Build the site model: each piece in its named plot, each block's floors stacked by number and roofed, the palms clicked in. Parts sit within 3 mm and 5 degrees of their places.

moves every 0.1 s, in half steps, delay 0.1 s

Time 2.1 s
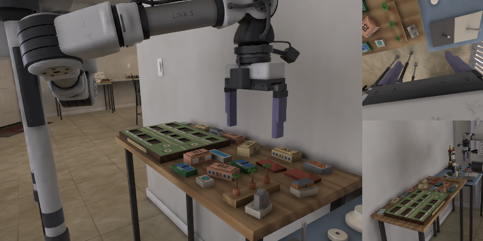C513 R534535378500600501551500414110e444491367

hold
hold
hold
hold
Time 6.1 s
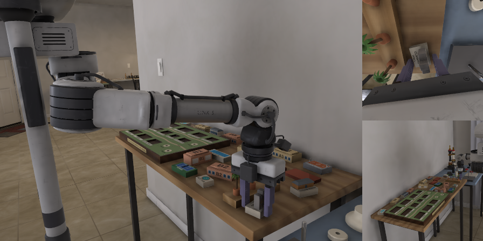C513 R540587390500600500566501425049e453517366

R500500500500500500481
hold
hold
hold
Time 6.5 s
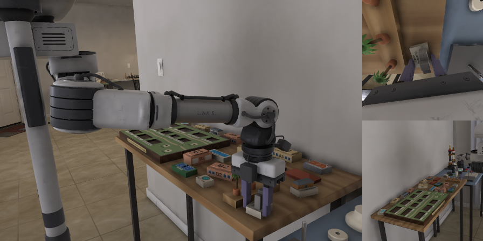C513 R540587390500600500566501425039e453517366

hold
hold
R500490500500500500490
R500478500
R500460500
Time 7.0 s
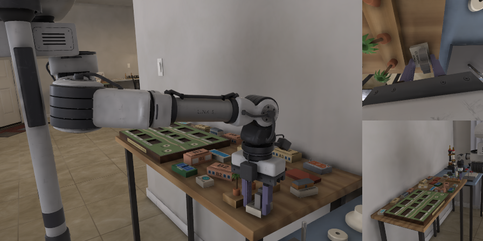C513 R540586390500600500566500425039e453517366

R500442500e496468499
R500432500e497462500
R500430503e500460503
R498438516502496501500
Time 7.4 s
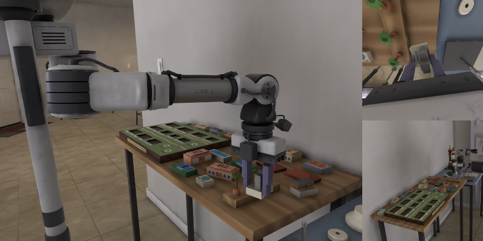C513 R540575391500600500566500425039e453511366

R499448532500490500500
R497468555500482500500
R497484575500476500500e518488509
R496494589500472500500e526490512
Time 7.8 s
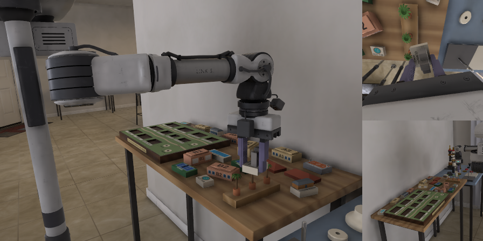C513 R539564400500600501573500432039e454505367

R494496598500470500500e534496515
R493498600502470501500e537498518
R493500600502470501500e542498521
R495500601500470500500e546500525
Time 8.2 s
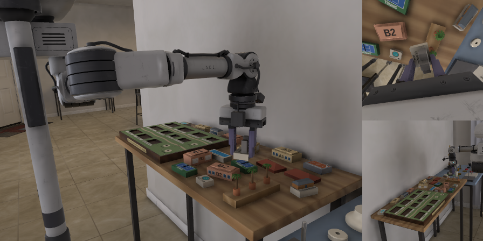C513 R537563421499600501587501450039e461504371

R495500601500470500500e551502528
R495500601500468500500e552502531
R495500601500468500500e556498539
R495500601502470501500e554502541
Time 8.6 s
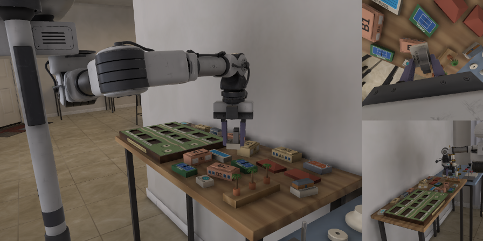C513 R536563440500600500595500469039e472504377

R493500600502470501500e555500546
R493502600500468500500e558500553
R495502601500468500500e559502559
R495504601501470498500e556504562
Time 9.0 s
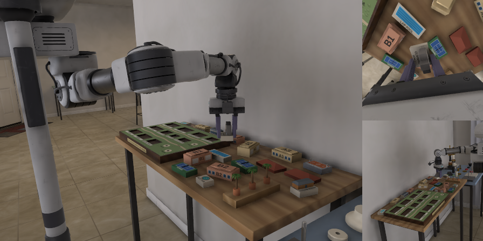C513 R534563465499600500600501496039e484503388

R495508601501470498500e554508565
R493516600500470500500e551510568
R493524600502470501500e549514574
R493530600503470500500e546516579
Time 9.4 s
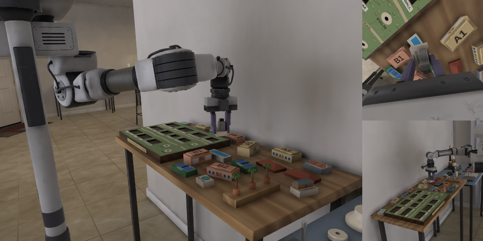C513 R533566487499600499598501519039e496505402

R494534598501470498500e542520581
R494536595500470500500e538522583
R495534591500472500500e530518577
R497528575501476498500
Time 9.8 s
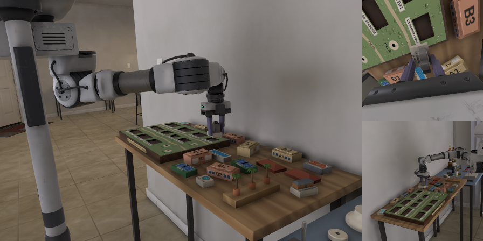C513 R531573509499600499591502541039e506509420

R497520558501482498500
R498512533500490500500
R499506514500496500500
hold
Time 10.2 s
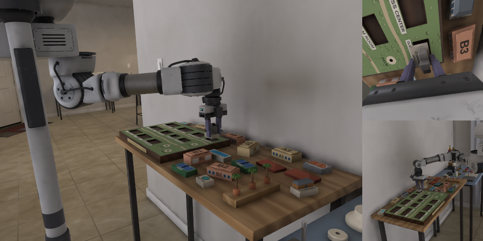C513 R531577520499600499586501551039e509512432

R500500500
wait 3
R499500502
R499500504
R500500507
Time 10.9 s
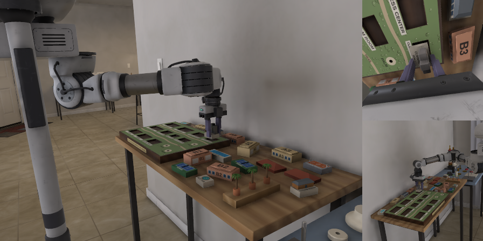C513 R531578520499600500586501551039e509512432

R500500507
hold
hold
R500500500501500498500
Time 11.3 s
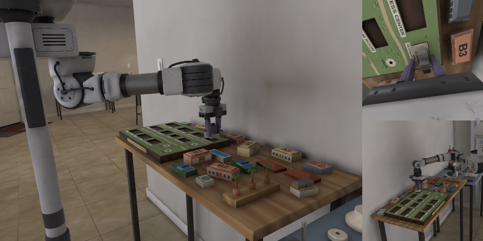C513 R531578521499600499586501551039e510512434

hold
hold
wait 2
R500502500
R500504500
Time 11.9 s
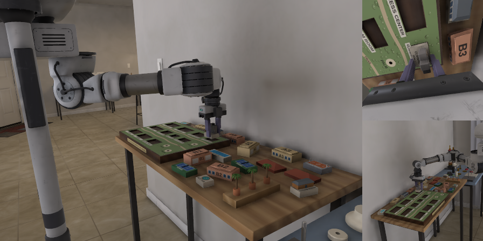C513 R531578521500600500586500551039e510512433

R500508500
R500512500
R500514500
R499514502
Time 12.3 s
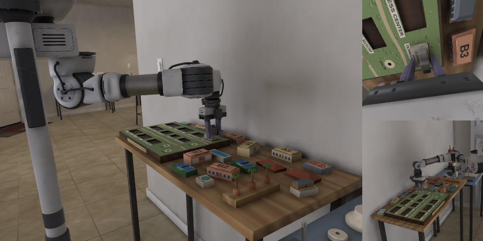C513 R531580521500600500586500551039e510514433

R499514502498500499500
R500518500
hold
hold
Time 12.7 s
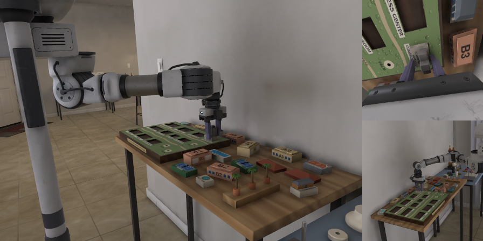C513 R531581521500600500586500551039e510514433

hold
R499508502
R499500502
R499492502e501484506
R500486503
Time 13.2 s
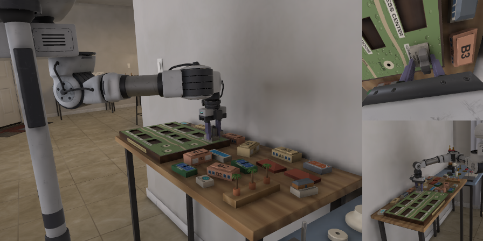C513 R531581521500600500586500551039e510514433

R500484500
R500490500
hold
hold
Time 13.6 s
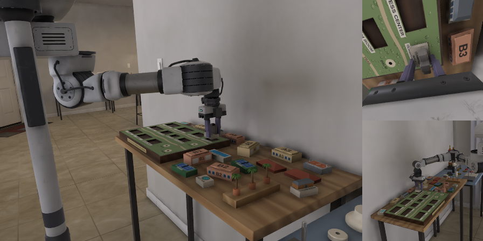C513 R531578521500600499586500551039e510512434

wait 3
R500502500
R500506500502498501500
R500510500
R500512500
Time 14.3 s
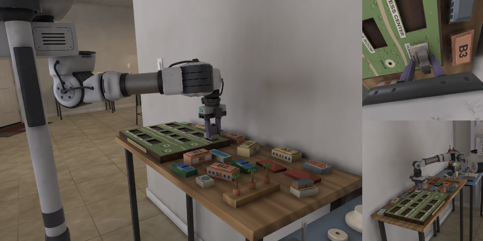C513 R531579521500600500586500552039e510512434

R500514500
R499514502
R500514500
R500516500
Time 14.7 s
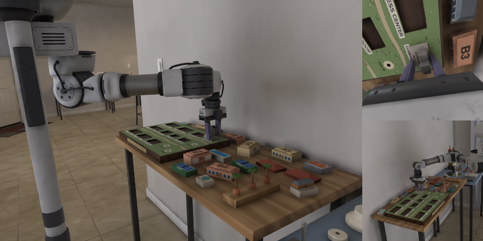C513 R531581521500600500586500552039e510514433

R500516500
R500516500
hold
hold
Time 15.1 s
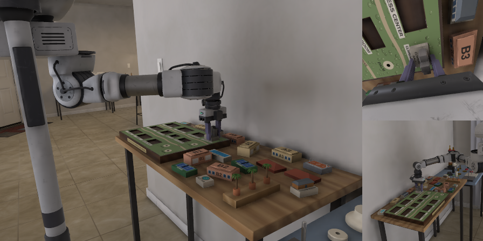C513 R531581521499600501586500552039e510515433

R500508500
R499500502
R499492502
R500486500
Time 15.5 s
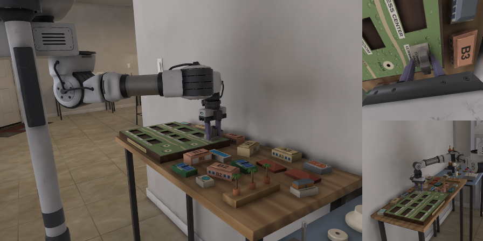C513 R530581522500600500586500552039e510514433

R500486500
R500490500
hold
hold
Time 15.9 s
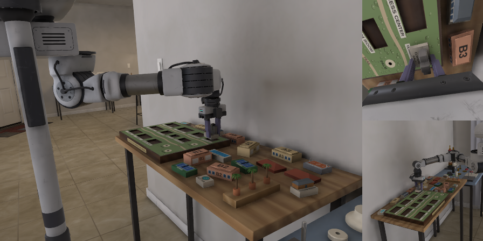C513 R530578522500600500586500552039e510513434

R500500500
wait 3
R500502500500498500500
R500506500
R502510501500498500500
R500512503
R499514502
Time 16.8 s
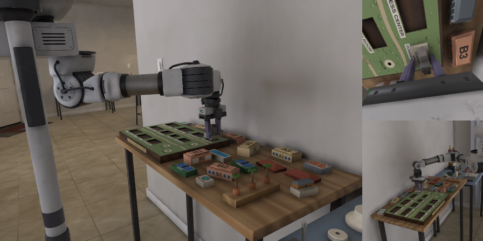C513 R531580522500600500585500553039e510514434

R500516500
R500518500e500504500
R500516500
hold
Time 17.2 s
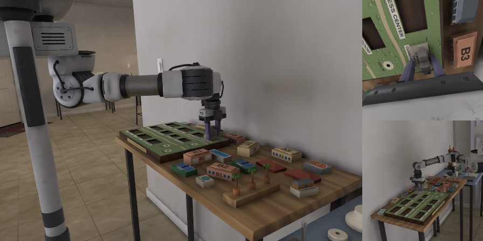C513 R530581522500600501585500553039e510515434

R500516500
hold
R502516501
hold
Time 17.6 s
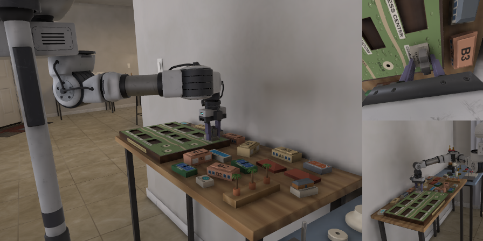C513 R530581522499600501585500553039e510515433

hold
R500508500
R500500500
R500492500
R502486501
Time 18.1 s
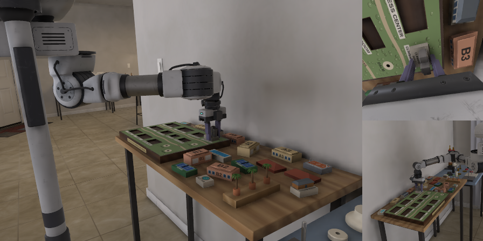C513 R530581522500600500585500553039e510515434

R502484501
R500490500
R500496500
hold
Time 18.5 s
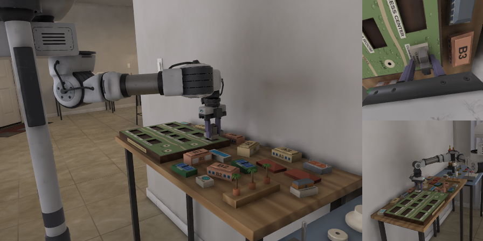C513 R530579522500600500585500553039e510513434

hold
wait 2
R500500497494502498500
R501498496489504494500
R504496495488504493500
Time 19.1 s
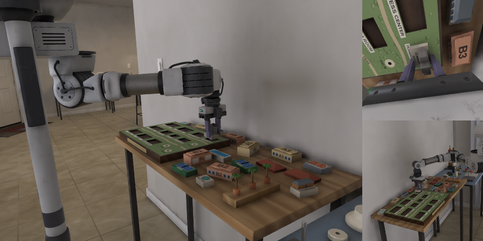C513 R531579522500600498585501552039e510513435

R504496495489504494500
R501498496492502497500e502488514
R500500497496500499500
hold
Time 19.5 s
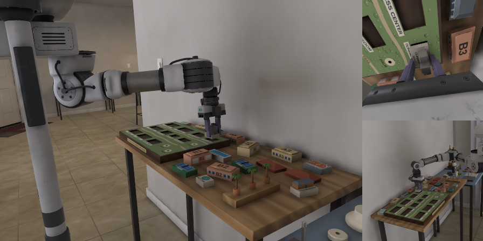C513 R531578521504599490586501550039e510510438

hold
hold
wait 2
R500502500
R500504500
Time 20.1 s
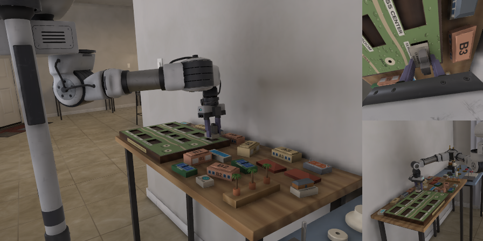C513 R531578520504599490586502550039e510510438

R500508500
R500512500
R500516500
R500516500
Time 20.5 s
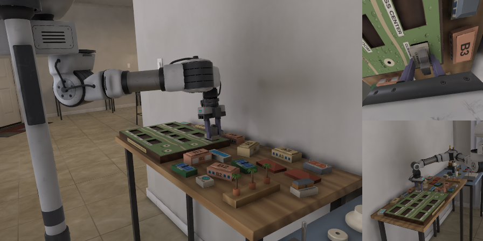C513 R531579520504599490586502550039e510511438

R500514500
R500510500
hold
R500508500
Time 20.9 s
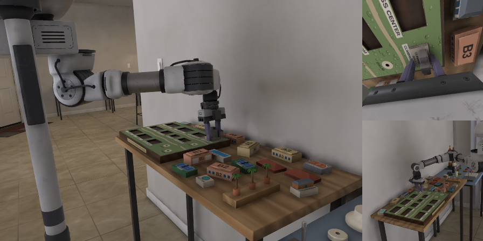C513 R531582520505599490586501550039e510512438

hold
hold
R500508500499500502510
hold
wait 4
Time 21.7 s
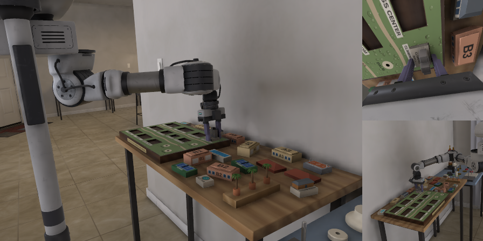C513 R531582520505599490586501550048e510512438

R502500501
R502488501e499484502
R502466501
R500442500
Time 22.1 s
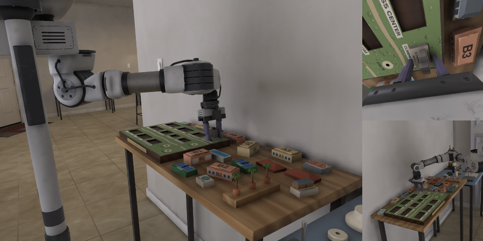C513 R531581521504599490586502550049e510511439

R500434497
R502446491
R511464478500502500518
R520484457502504501500e492488461
